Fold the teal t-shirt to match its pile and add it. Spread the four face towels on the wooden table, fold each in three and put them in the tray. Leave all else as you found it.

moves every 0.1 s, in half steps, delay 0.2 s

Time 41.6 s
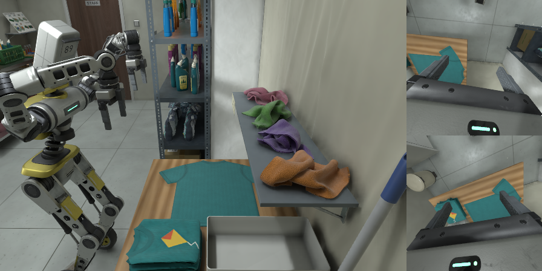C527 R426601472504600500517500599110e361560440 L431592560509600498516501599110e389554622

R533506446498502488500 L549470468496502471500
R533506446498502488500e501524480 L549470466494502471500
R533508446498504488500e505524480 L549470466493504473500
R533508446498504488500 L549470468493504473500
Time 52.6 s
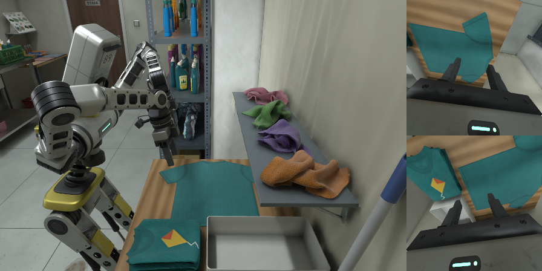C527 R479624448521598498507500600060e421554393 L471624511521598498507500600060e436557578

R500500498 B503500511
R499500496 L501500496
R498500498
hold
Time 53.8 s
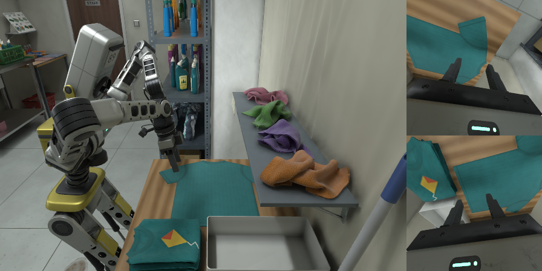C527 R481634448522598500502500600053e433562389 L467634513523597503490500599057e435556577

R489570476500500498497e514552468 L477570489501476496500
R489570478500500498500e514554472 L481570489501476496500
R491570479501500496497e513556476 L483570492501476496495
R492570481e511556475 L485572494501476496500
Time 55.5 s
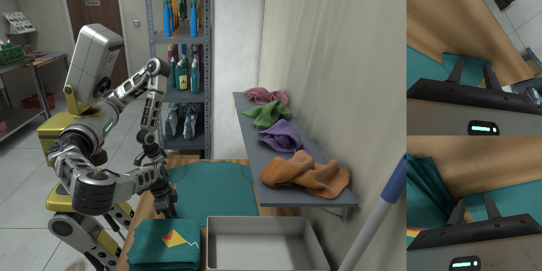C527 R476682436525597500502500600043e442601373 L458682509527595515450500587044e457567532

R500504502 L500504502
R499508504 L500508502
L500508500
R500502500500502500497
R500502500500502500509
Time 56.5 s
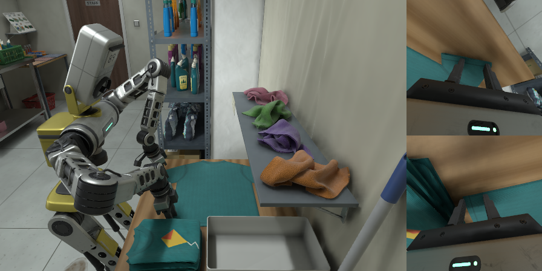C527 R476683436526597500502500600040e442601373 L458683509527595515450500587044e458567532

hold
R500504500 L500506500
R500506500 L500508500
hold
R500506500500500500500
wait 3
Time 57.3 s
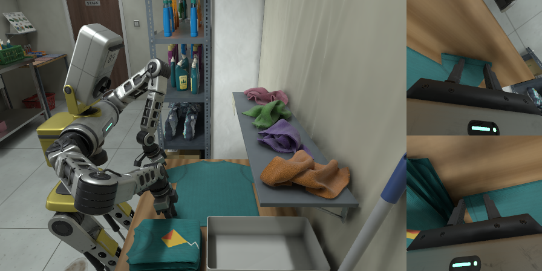C527 R476683436526597499502500600042e443602374 L458683509527595515450500587044e458567532

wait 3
R500506500500500500492 L500506500500500500494
R500504502500500500490 L500506500500500500490
R499504504500500502490
R501504504502500502490 L502506500500502502490
L502506500500500502490
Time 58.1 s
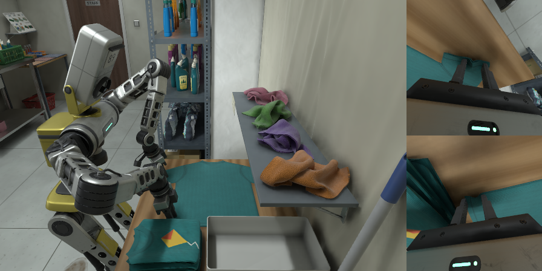C527 R476683437526596499502500600032e443602374 L458683509527595515450500587034e458568532

R500504502500500500495 L500504500500500500495
R501504504
R501504506500500500491 L500506500500500500494
R499504506502500500491
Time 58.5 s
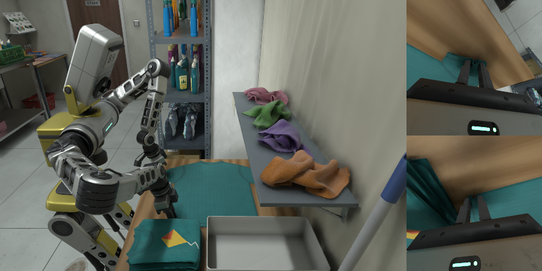C527 R476683437526597499502500600018e443601374 L458683509527595515450500587020e458567532

R499504504502500500495
R499504504
hold
L500506500500500502493
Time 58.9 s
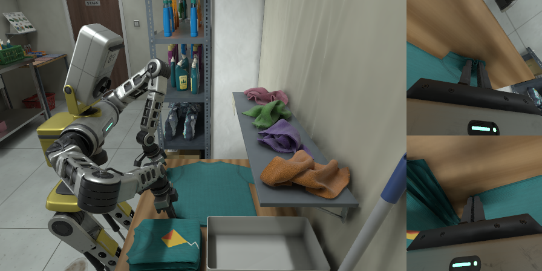C527 R476683438526597500502500600004e444602375 L458683509527595515450500587014e458568532

L500506500500500502493
hold
hold
hold
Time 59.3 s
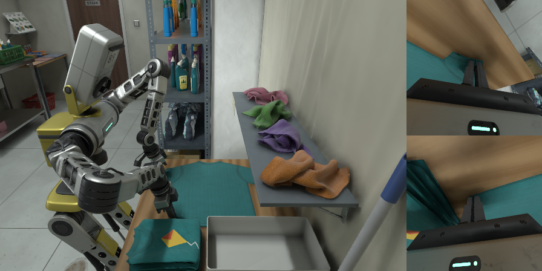C527 R476683438526597500502500600004e444602375 L458683509527595515450500587005e458567532

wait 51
R502496500499500504500 L502486500500504502500
R502486500499500506500 L506468501500508502500
R506482501501500508500 L510460501500510502495
R508482499501500508500 L512460500499510504500
R510484499501500510500 L518462498501512506500
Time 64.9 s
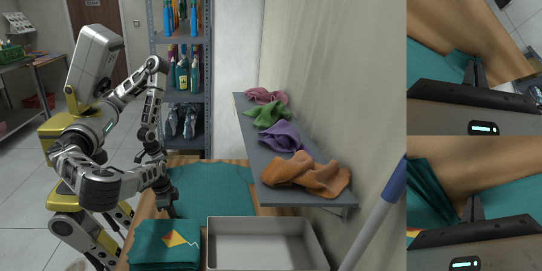C527 R476682438523597499502500600004e444601375 L459679509527595514453500588005e456565535

R510486499499500510500 L524462499501514506500
R512486500499500510500 L528464502499514504500
R512486500500500512500 L534466500499514504500
R514488498500500514500 L536470499499516506500
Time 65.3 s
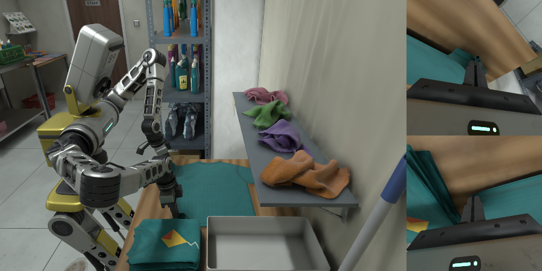C527 R478679438517599500502500600004e444599376 L463671509524596512461498592003e452559543

R516488498500500514500 L540472499499518506500e509518558
R518488498500500514500 L544474502501518506500e516532561
R520490501500500514500 L546478502501518506500e517536553
R520492499500502514500 L548482500499520506500e513530538
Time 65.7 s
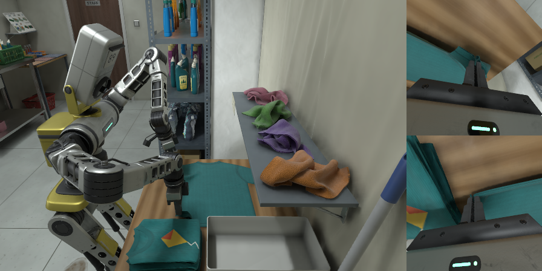C527 R482675438505600500502500600004e446597378 L472664509521597508473497596003e451560554

R520492499500500514500 L551484499499520506500e511522526
R521494497500500516500 L551486499499520506500
R520494499500500516500 L551490499501520506500
R522496499500500514500 L552496501501520506500
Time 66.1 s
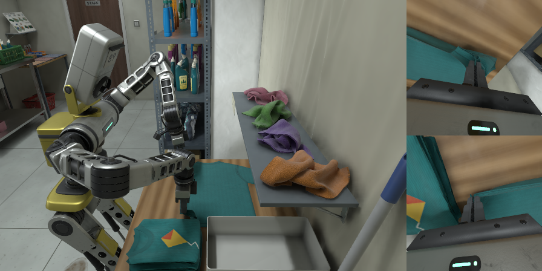C527 R486673438496600500502500600004e449597381 L481660509518598506485497599003e454566563

R522496499500500514500 L553500499499520506500
R520498499500500516500 L553504499499520506500
R520500499500500516500 L550506501499520506500
R520502499500500514500 L549510498499520506500
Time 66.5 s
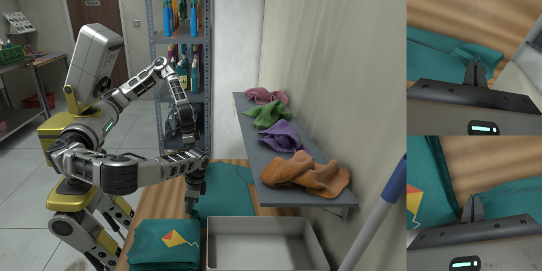C527 R491672438482598500502500600004e453598385 L494659508513599503502496600003e458572565

R518504498500500514500e520504529 L546514500499518506500
R518506498500500514500 L544518500499518504500
R518506498500500512500 L540520499499518504500
R514508500500500512500 L536524499499516504500
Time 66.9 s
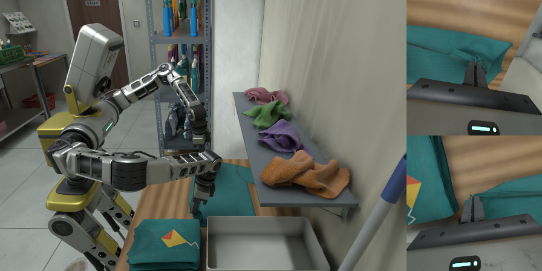C527 R495673437471596501502500600004e458599391 L504661508508600501516497599003e462579564

R512510500498500512500 L534526498501516504500
R512510500498500512500 L530530500501514504500e515526478
R510512499500500512500 L526532499499514504500
R508512499501500510500 L520534501499512504500
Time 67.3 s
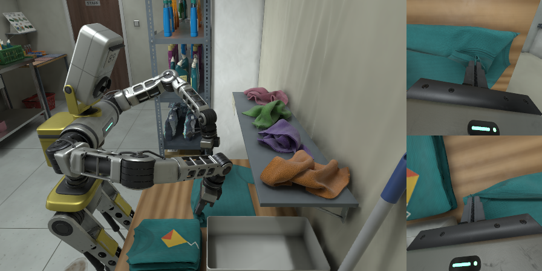C527 R498674437462593500502500600004e462602397 L512666508504600501528498596003e466586561

R506514499501500508500 L516536500499512504500
R504514499499500508500 L512536500499510504500
R502514498499500506500 L508534501500508502500
R502510500499500504500 L504522501
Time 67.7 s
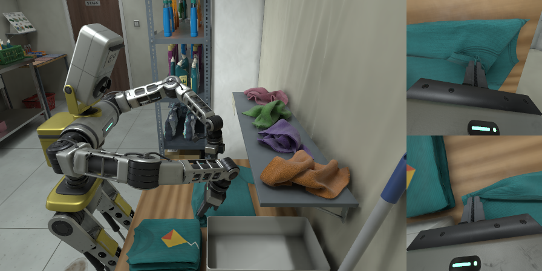C527 R500677437455589501502500600004e464606402 L516674508501600500537500593003e469593557

L500508500500502500500
hold
hold
hold
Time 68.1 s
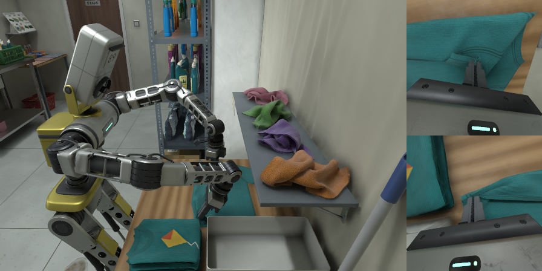C527 R500679437453588501502500600004e466608404 L517678508500600500539500592003e470596556

hold
R496498499500500502500 L496494501502500502500
R494494499499500504500 L490486501503500506500
R490492501501500506500 L484480500503498508500
R488490500501500506500 L482478502505498511500
R486492500501500508500 L480478501504498513500
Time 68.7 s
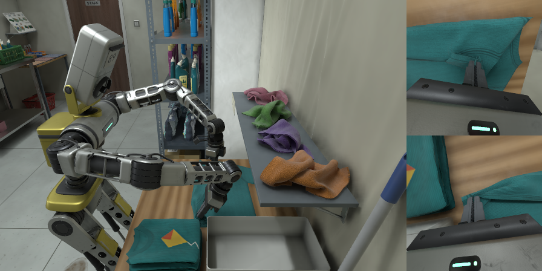C527 R500678437452588500502500600004e466608404 L516677508498600501539500592003e470596556

R488492500499500508500 L480478501504496515500
R488494500499500510500 L482482502506496515500
R488492500501500510500 L482486502506496515500
R490494501501500510500 L484490502506496515500
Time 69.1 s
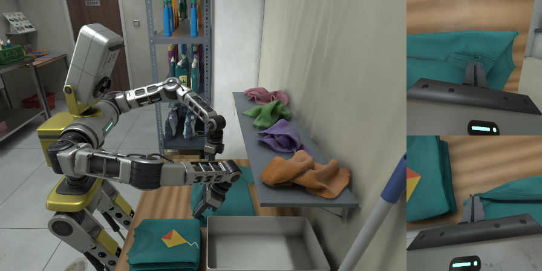C527 R497676437446584501502500600004e465608404 L511671509488599504536501593003e469594555

R492496499501500510500 L488492502506496513500
R496498499501500508500 L492496503506498515500
R496498499501500508500 L494498503506498515500
R498500502499500510500 L496504501504496515500
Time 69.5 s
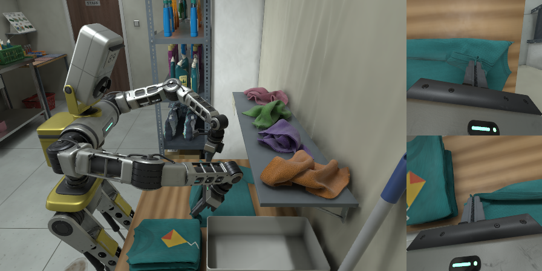C527 R495675437441581501502500600004e466609405 L508669509479597508534500594003e470594552

R498502500499500510500 L498508502504496513500
R500504500499500510500 L498514502504496515500
R500506500501500508500 L497516504504496515500
R502508500501500508500 L499518504504498513500
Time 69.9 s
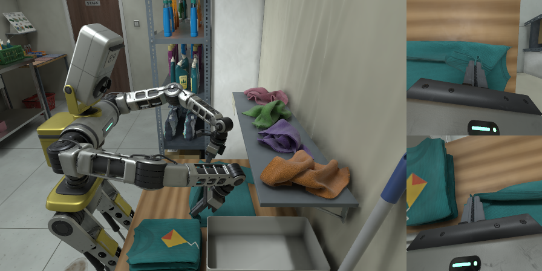C527 R494675437435576501502500600004e467612408 L507670509468594510531500595003e471598547

R502508500499500508500 L499518504505498511500
R502506498499500506500 L500518502505498509500
R502506498499500504500 L500514502503498506500
L500508500501500504500
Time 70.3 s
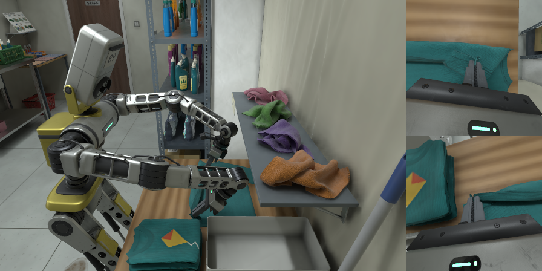C527 R495676437431572501502500600004e468615412 L507673510458590512529500596003e472605542

hold
hold
hold
R500500500
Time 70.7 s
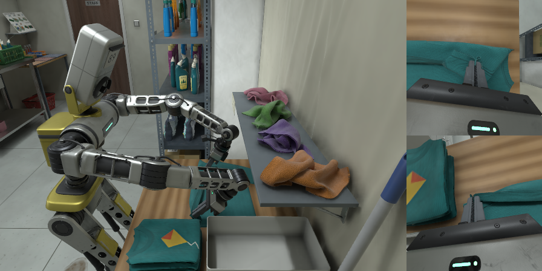C527 R495677437429571501502500600004e469616414 L507675510455588513528500596003e472608539

hold
L500492500500498500500
L498480500500498498500
L496468501498496498500
L494460501498494498500
L490456501499494496500
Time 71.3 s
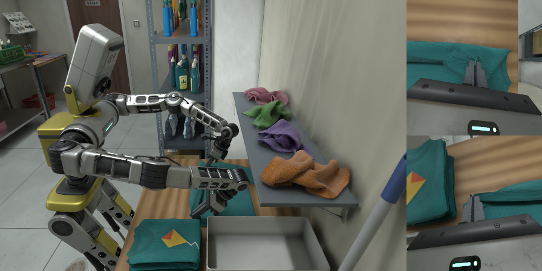C527 R495677437429571501502500600004e469616414 L507672510456589513527500596003e472606540

L484454500501494496500
L480456501498494498500
L480460501498494498500
L478464501499490494500
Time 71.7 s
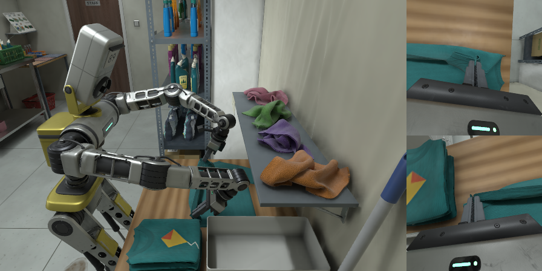C527 R495677437429571501502500600004e469616414 L504663510458590510522500597003e471599546

L472468500499488490500
L464470499500488488500e478452544
L458472500500488488500e474452543
L454476500498486488500
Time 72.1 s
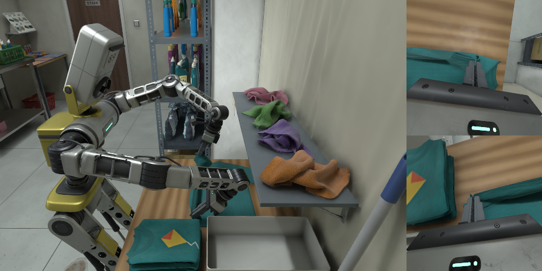C527 R495677437429571501502500600004e469616414 L498655510463593506515500599003e469591555

L454480500498486488500
L454486500499488490500
L456496500499488490500
L456508500499486490500
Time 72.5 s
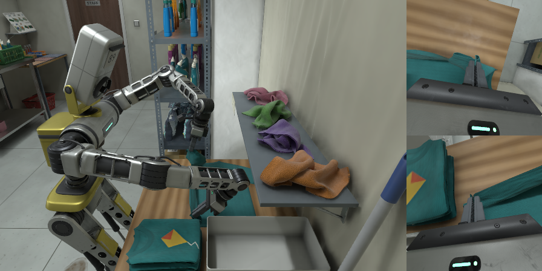C527 R495677437429571501502500600004e469616414 L490651510471596502507500600003e463582564

L454520500501486492500e481482522
L452530500501486492500
L452538500501486492500
L452544500501486492500
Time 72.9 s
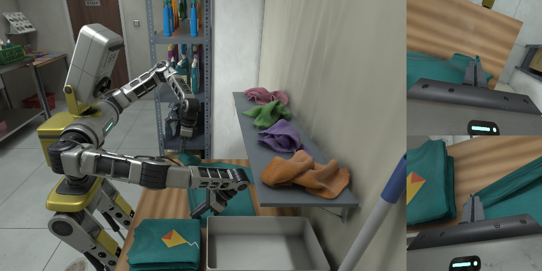C527 R495677437429571501502500600004e469616414 L478653510479598499496500600003e458577570

L456544500501486492500
L462540501501488492500
L468536500501488492500
L476528499501488492500e500490488
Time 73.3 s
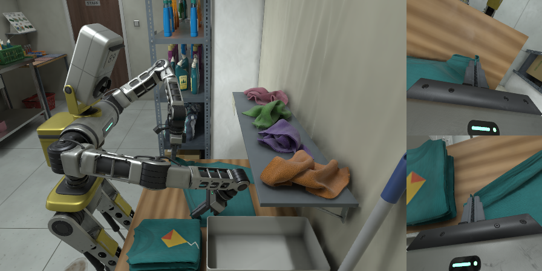C527 R495677437429571501502500600004e469616414 L468663510485599498485500599003e457577573

L486516500503490494500
L502500502502500500500
L516488502499510508500
L530476502498516512500
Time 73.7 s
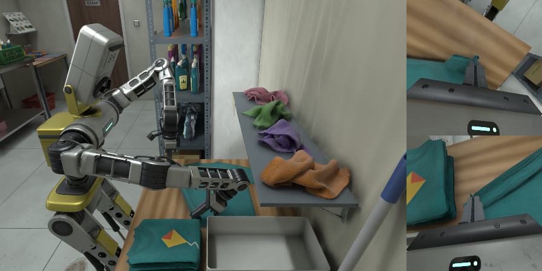C527 R495677437429571501502500600004e469616414 L464668510490600498478500598003e457575571

L542468501498518512500
L550466503500518512500
L554468501500518512500
L552478501498518512500
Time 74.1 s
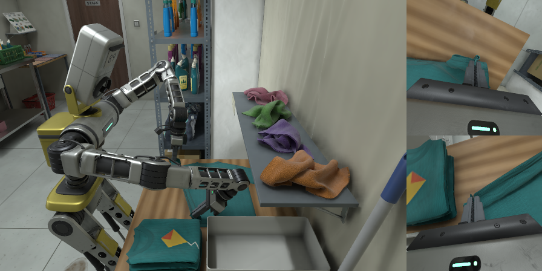C527 R495677437429571501502500600004e469616414 L471662510482598498490500600003e458578572

L548488500498518512500e517514476
L546498502500516512500
L546506502502514512500
L546514500502514512500
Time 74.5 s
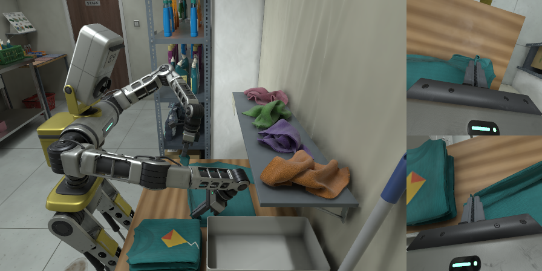C527 R495677437429571501502500600004e469616414 L483658510473596501503500600003e461581569

L546520500502514512500
L544524502502512512500
L542526501500512512500
L538528501501514510500
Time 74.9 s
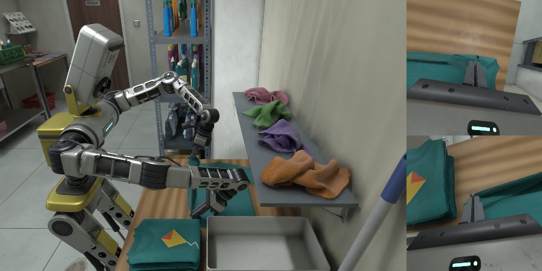C527 R495677437429571501502500600004e469616414 L493661510463593505514500599003e466588560

L534530498503512506500
L530534500503510504500
L524534501501510504500
L518530500501508504500
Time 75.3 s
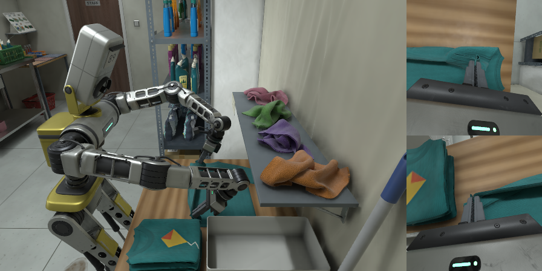C527 R495677437429571501502500600004e469616414 L500667510457590510522500598003e471597551

L516524500502506502500
L510516499500504502500
L504506501500502500500
L500500500
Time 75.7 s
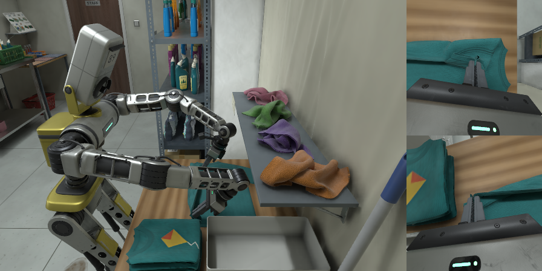C527 R495677437429571501502500600004e469616414 L504673510455588513527500596003e472605543

hold
hold
hold
R501498504501500494500 L500502500
R505498507500500486500 L502504500499500496500
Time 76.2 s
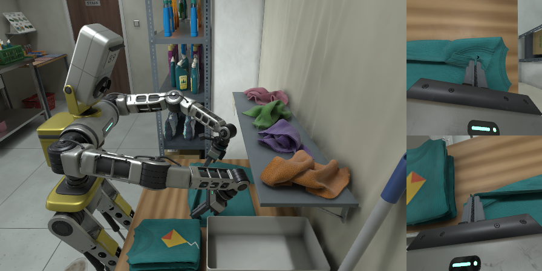C527 R495677437429571501502500600004e469616414 L504674510455588513528500596003e472605543

R511498509499500478500 L504506501497500494500
R515500512500500470500 L506506501497502492500
R519500509500500466500e489460464 L510508499497502492500
R522502503500500468500 L510510499497500492500e500490502
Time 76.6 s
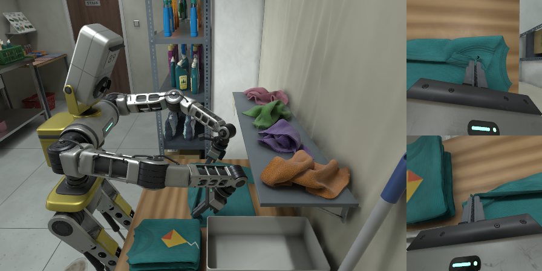C527 R496677438436577501502500600004e468613410 L505674510457590512528500596003e472605544

R520504501501500476500 L510508501499500492500e499492504
R516506500500500482510 L508506499499500494510e499498504
R510506499500502488505 L504506501498500498505
R506502499499502494508 L504502501498500498513
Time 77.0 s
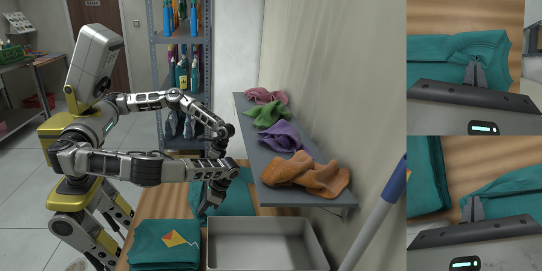C527 R500677440455590501502500600004e466606404 L507676510463592511528500596003e472603545

R506502499501500494500 L504502501499500496500
R506502501501500492519 L504502499499500496510
R506502501499500492500
R504502501499500494500 L504500499501500496500
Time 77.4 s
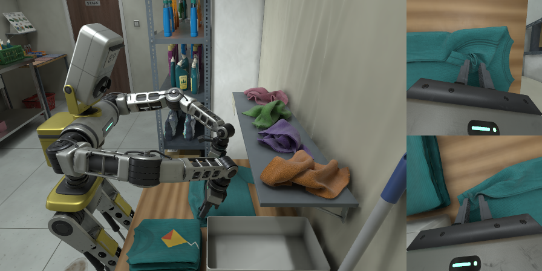C527 R502678439462592501502500600022e465605402 L508677510466593510528500596022e472603546

R506502499501500492500 L508502501499498492500e500502512
R510500499501500490500 L512502502497498490500e497504522
R512500500500500486500 L516502500496496485500
R516502500498500482500 L522500499495494479500
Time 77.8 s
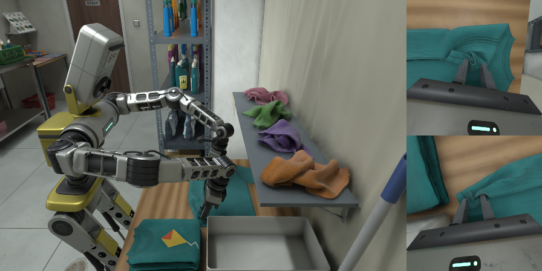C527 R503679439467595501502500600028e464604401 L509677510469595509527500596028e472603547

R518502500499500480500 L524498501493494475500
R520500503499500476500 L526500501493494473503
R520500503499500476500 L524500499493492473500
R520500503501500476503 L523498497493492473500
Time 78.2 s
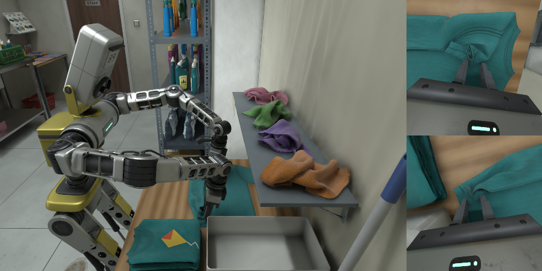C527 R507679439480598500502500600028e463603399 L513677510483598505524500597028e471601553

R518498504501500476500 L521494497495492473500
R516494504499500476500 L516488498495490473500
R518482504499500476500 L514480498495490473500
R517466506499500474500 L516472498497490473503
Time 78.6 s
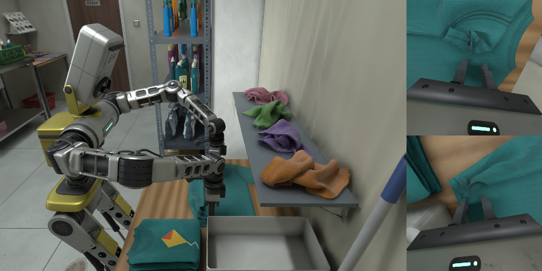C527 R511679440498600500502500600031e461600395 L518677510503600500518500598031e469598558

R515452506499500474500 L515464496497490473500
R515444506499500476503 L513458496497488473500
R515440508501500478500 L511458495497490473500
R513442508501500480503 L509460495499492478500e486462500
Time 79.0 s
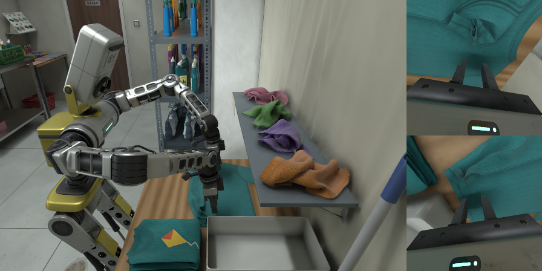C527 R514672441517599499502500600031e458595392 L522671509523597498510499599034e467591562

R509450505500500484500 L506466497498492484500e488468498
R505462505499500490500 L504472497498494488500
R504480503499500494500 L502486500499498492500
hold
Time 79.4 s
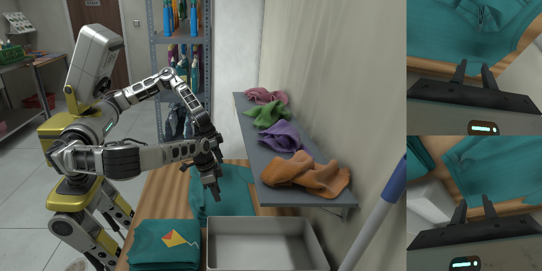C527 R517661443531595500502500600035e454590390 L524663508538592499504500600034e464583563

hold
hold
R485502506499498504504 L479500505501500506506
R468504514499494510511 L456502512501500510514
